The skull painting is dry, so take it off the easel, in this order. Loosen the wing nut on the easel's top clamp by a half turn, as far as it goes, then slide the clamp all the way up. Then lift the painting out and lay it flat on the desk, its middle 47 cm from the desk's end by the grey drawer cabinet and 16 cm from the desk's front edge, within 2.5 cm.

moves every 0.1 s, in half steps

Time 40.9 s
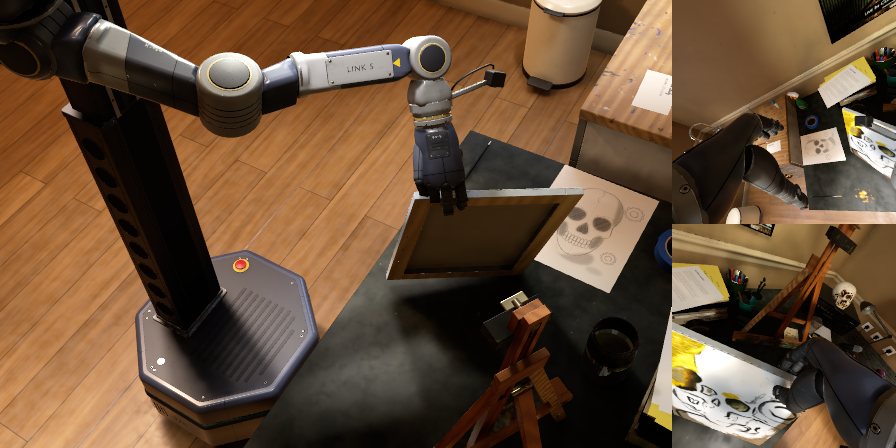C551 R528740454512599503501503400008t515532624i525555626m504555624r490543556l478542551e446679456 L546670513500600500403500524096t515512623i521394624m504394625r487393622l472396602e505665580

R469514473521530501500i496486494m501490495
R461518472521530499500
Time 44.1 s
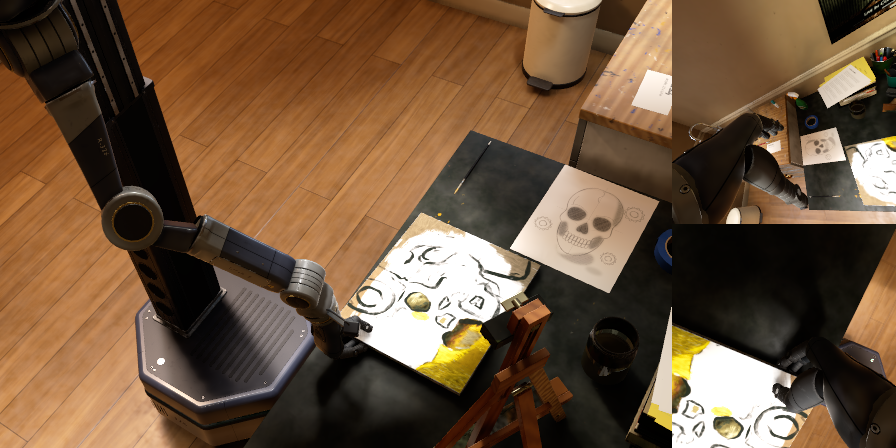C551 R488820441563563546460577449008t517533623i526558626m506555625r490543556l478542551e402724440 L546670512500600500403500524096t515512623i521394624m504394625r487393622l472396602e505665580

Ri493478491
R498502499496500505500t501513496i499488496m500494496
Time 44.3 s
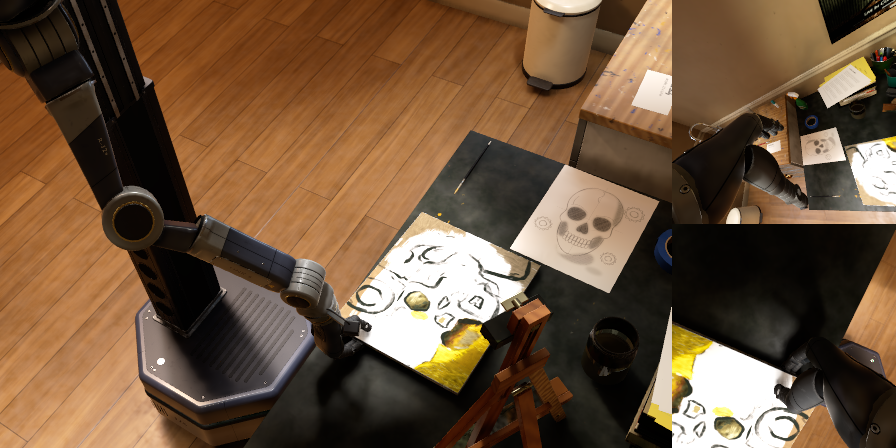C551 R488820441562563546460576449008t514533623i521558626m506555625r490543556l478542551e402724440 L546670512500600500403500524096t515512623i521394624m504394625r487393622l472396602e505665580

R500506500496504511500t503500500i506499500m500499500
R502506501497508516500t501499500i503501500m500501500
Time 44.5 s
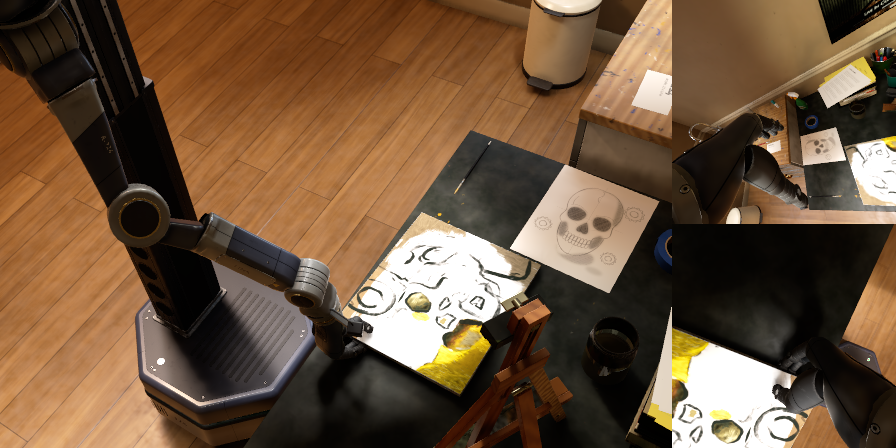C551 R488821441560566545456574450012t516532623i525560627m507557626r490543556l478542551e404724441 L546670512500600500403500524096t515512623i521394624m504394625r487393622l472396602e505665580

R503504499496510518500t501498500i502502500m499502500
R501500496497510516500t501497500i501501499m499502499
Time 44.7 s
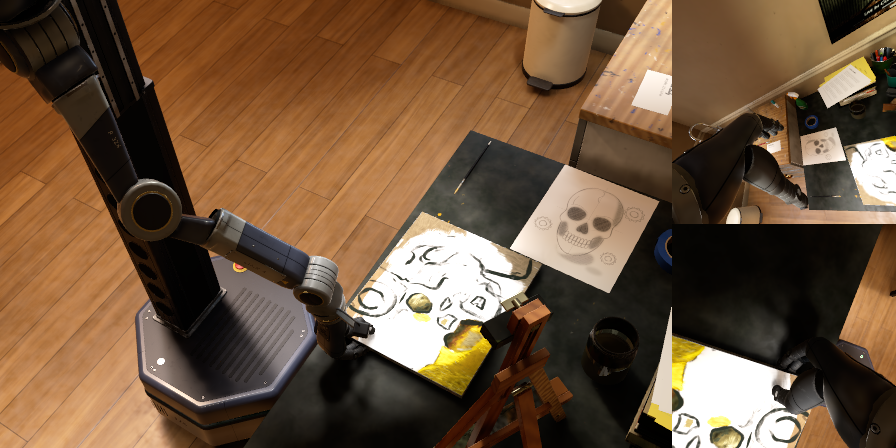C551 R489822440558570542449571451016t516530623i527563627m506559626r490543556l478542551e408722442 L546670512500600500403500524096t515512623i521394624m504394625r487393622l472396602e505665580

R499496496497508516500t500492500i500508498m500509498r500499502l500499501
R498492493497508516500t500482500i499514498m500514498r500498504l501497503
